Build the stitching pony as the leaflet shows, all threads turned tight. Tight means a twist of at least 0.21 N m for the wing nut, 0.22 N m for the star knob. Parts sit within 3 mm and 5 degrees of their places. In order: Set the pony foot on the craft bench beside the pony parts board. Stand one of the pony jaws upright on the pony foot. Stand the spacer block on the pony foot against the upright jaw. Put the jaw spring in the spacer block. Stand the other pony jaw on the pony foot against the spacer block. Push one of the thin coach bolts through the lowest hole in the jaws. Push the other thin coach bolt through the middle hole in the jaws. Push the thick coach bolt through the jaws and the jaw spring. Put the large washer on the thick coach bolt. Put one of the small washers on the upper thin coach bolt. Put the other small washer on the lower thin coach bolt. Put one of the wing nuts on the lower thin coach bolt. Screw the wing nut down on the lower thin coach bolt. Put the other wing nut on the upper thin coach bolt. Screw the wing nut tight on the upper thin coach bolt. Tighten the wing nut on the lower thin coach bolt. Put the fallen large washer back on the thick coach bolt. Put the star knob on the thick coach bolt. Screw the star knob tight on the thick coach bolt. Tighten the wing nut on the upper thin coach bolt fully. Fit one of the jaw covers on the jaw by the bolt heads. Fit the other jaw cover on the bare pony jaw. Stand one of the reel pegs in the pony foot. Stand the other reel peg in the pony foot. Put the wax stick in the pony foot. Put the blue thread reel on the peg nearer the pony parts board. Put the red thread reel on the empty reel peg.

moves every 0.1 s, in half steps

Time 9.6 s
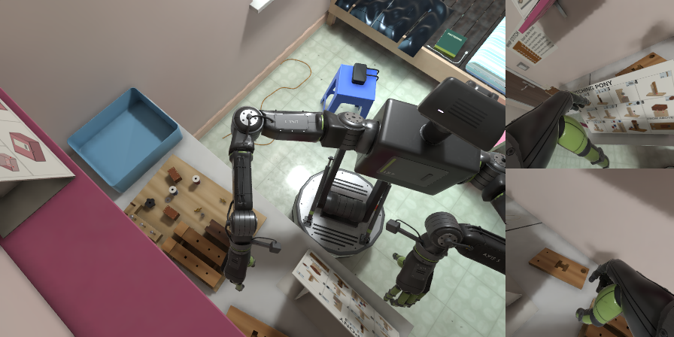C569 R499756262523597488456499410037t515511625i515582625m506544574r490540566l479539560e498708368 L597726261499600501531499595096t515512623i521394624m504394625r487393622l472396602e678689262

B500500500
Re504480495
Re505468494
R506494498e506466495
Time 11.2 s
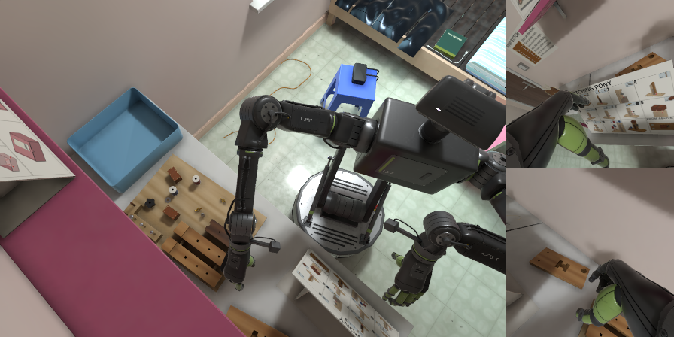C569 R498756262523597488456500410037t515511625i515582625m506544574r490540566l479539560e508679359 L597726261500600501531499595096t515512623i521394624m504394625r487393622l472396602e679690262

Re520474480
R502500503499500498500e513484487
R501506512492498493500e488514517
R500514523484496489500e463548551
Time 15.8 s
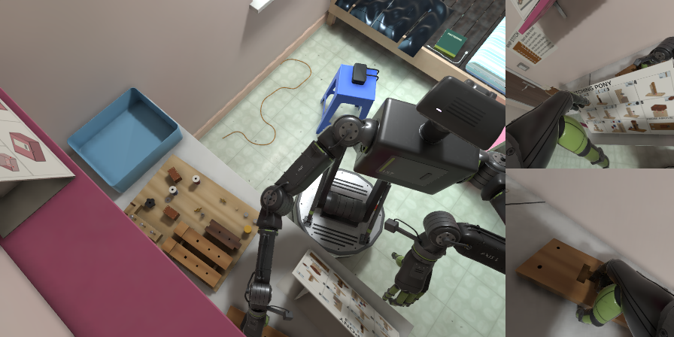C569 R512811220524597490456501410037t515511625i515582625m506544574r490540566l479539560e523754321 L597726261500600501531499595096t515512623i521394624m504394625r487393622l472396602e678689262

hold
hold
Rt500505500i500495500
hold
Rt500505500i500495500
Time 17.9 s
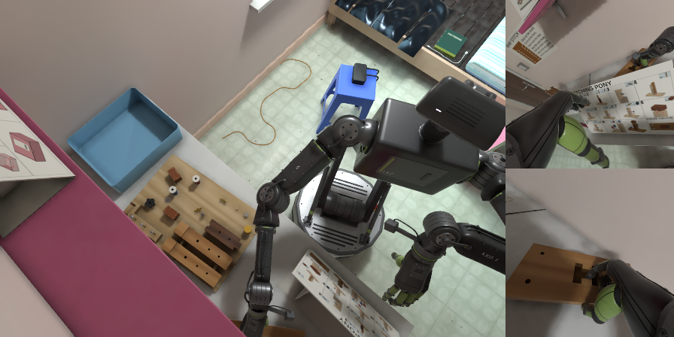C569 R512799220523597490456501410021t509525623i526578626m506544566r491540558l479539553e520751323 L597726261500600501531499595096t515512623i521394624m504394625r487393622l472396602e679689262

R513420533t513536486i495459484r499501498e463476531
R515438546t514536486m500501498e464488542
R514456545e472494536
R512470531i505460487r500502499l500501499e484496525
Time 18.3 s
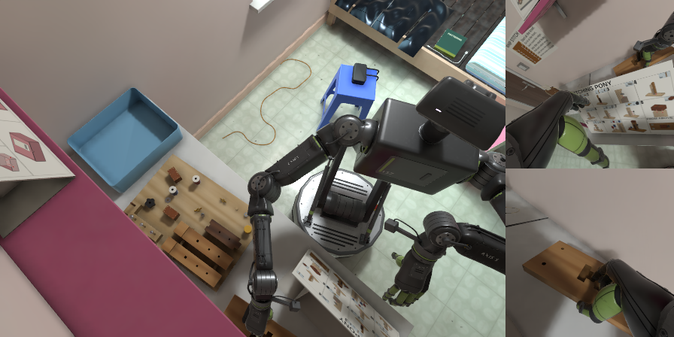C569 R514786228523597490456501410024t522523624i513578625m506545563r490541557l478541552e512747331 L597726261500600501531499595096t515512623i521394624m504394625r487393622l472396602e679689262

R508486514500500500500t500538485e495498509
hold
Rt497538485
R501492502
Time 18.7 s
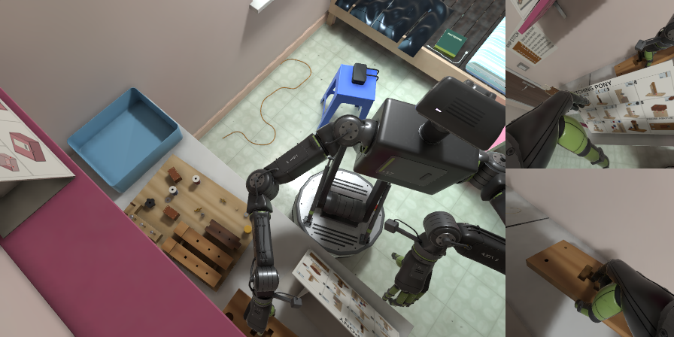C569 R515785229523597490456502410024t523523624i513578625m506545563r490543556l478542551e511747332 L597726261500600501531499595096t515512623i521394624m504394625r487393622l472396602e679690262

hold
Rt498537485
R501490502
Rt497537485i507460486
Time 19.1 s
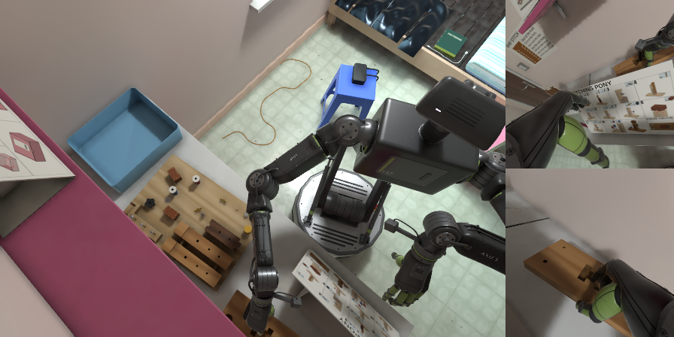C569 R515785230523597490456502410024t520523624i513578625m506545563r490543556l478542551e511747332 L597726261500600501531499595096t515512623i521394624m504394625r487393622l472396602e679689262

hold
hold
B500500496
B500500485
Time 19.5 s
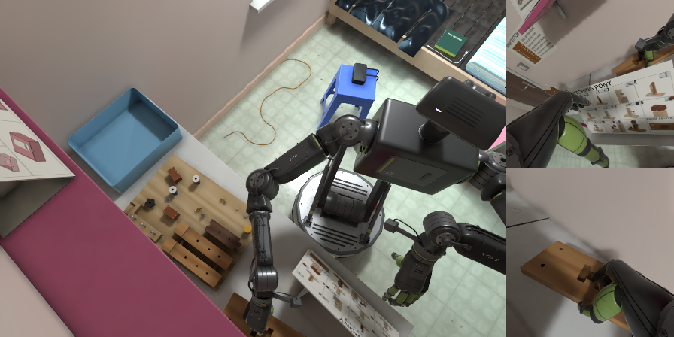C569 R514785230523597490456502410024t517523624i513578625m506545563r490543556l478542551e511747333 L596726261500600501531499595096t515512623i521394624m504394625r487393622l472396602e678689261

B500500469
B499500454
B498499442
R503492503496500501500 B498499434
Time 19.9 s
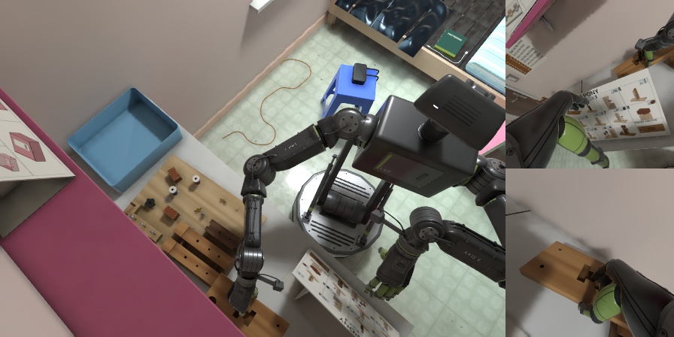C569 R498785246522597488445502417024t516523624i514578625m506545563r490543556l478542551e508747349 L584726266500600501543499590096t515512623i521394624m504394625r487393622l472396602e665689257

R503492503 B499499430
Rt501537486 B499499431
B499499437
B499499447
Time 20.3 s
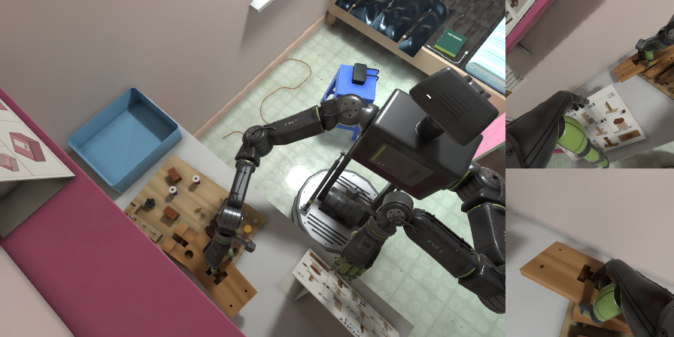C569 R477785276518597482429501430024t516523624i513578625m506545563r490543556l478542551e508747375 L565726279500600501560499580096t515512623i521394624m504394625r487393622l472396602e643689253

B499500459
B499500474
hold
hold
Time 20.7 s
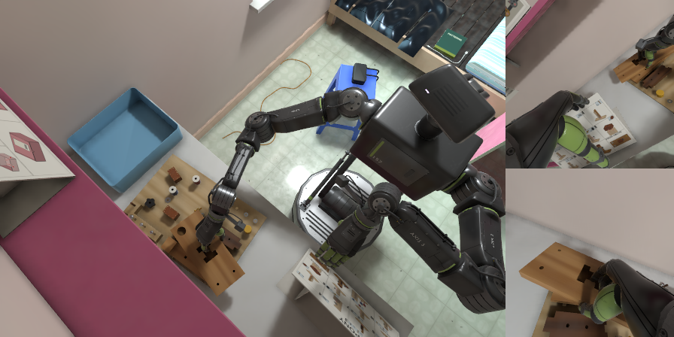C569 R471785290517597481423501436024t515523624i514578625m506545563r490543556l478542551e510747386 L559726285500600501567499574096t515512623i521394624m504394625r487393622l472396602e634689252

hold
hold
hold
R504494502
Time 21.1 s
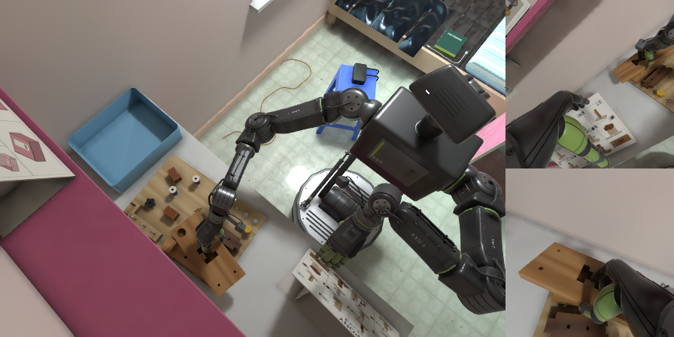C569 R471785290517597481423501436024t515523624i514578625m506545563r490543556l478542551e510747385 L559726285500600501567499574096t515512623i521394624m504394625r487393622l472396602e634689252

Re505512491
Re513530484
Re518538480
Re521540477
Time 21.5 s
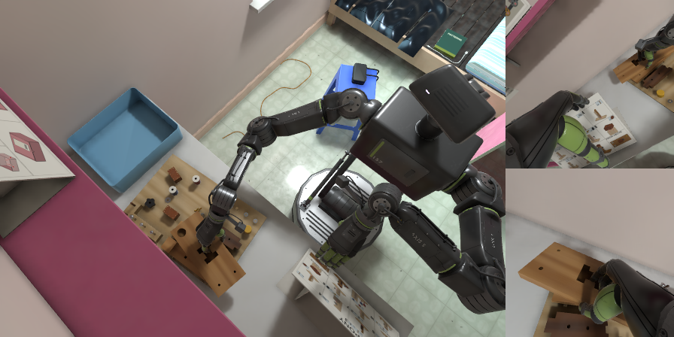C569 R471785290517597481423501436024t514523624i514578625m506545563r490543556l478542551e512752383 L559726285500600501567499574096t515512623i521394624m504394625r487393622l472396602e634689253

R502494501e523538474
Re525538470
Re526536469
R504494502e528534465
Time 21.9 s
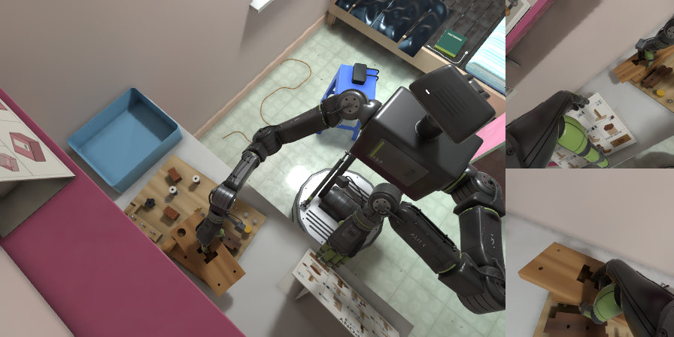C569 R471785290517597481423501436024t514523624i514578625m506545563r490543556l478542551e517760378 L559726285500600501567499574096t515512623i521394624m504394625r487393622l472396602e634690252

Re529530463
Re530528462
Re529522463
R504496502
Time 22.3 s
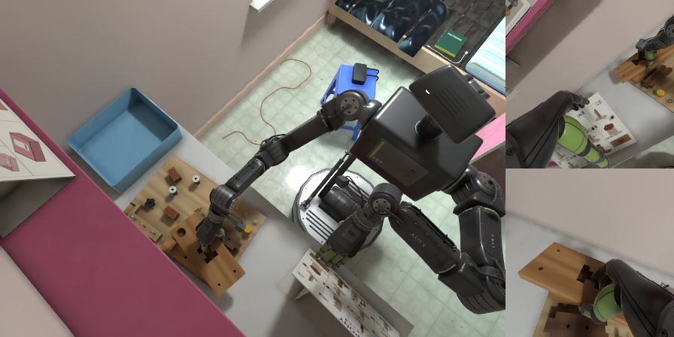C569 R471785290517597481424501436024t514523624i514578625m506545563r490543556l478542551e524767370 L559726285500600501567499574096t515512623i521394624m504394625r487393622l472396602e634689253

hold
hold
hold
hold
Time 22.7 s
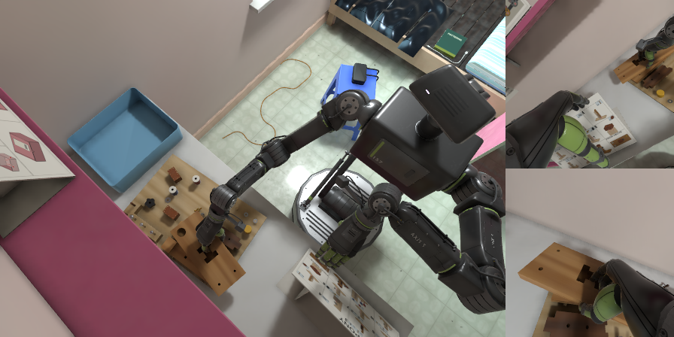C569 R471785290517597481424500436024t514523624i514578625m506545563r490543556l478542551e525767370 L559726285500600501567499574096t515512623i521394624m504394625r487393622l472396602e634689253

R505494528501502507500
R510496558501502514500
R515496586502500517500
R518492596503498515500
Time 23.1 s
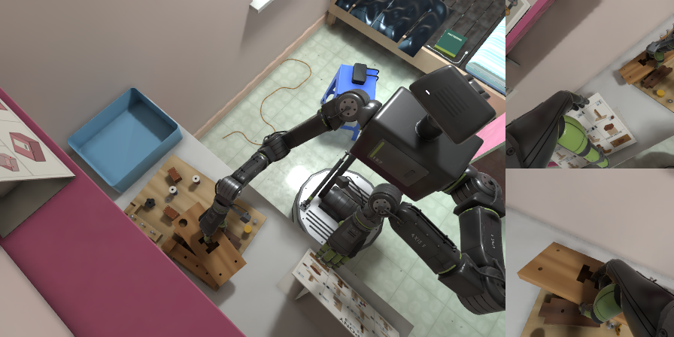C569 R472785300509598482423495436024t514523624i514578625m506545563r490543556l478542551e526772381 L559726285500600501567499574096t515512623i521394624m504394625r487393622l472396602e634689253

R520490602502498513500
R520490602500496509500
R518490601500496504500e519514587
R516492600501494503500e521508582
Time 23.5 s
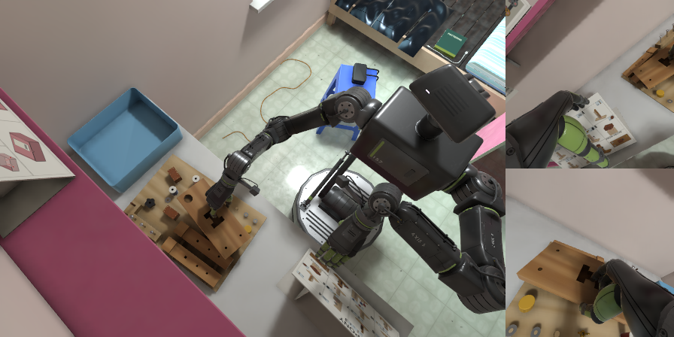C569 R476784322502599483425491434024t514523624i514578625m506545563r490543556l478542551e529776401 L559726285500600501567499574096t515512623i521394624m504394625r487393622l472396602e634690252

R517498603500492500500
R516502604500492500500
R514508603499490497500
R514514601498488495500
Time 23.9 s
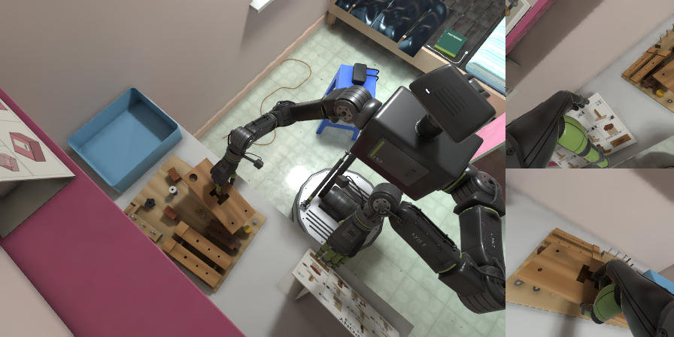C569 R479785344504599483429491430024t513523624i514578625m506545563r490543556l478542551e537777419 L559726285500600501567499574096t515512623i521394624m504394625r487393622l472396602e634690252

R513524598499488493500
R515534594500486491500
R516544588500484487500e540504540
R517550578499484486500
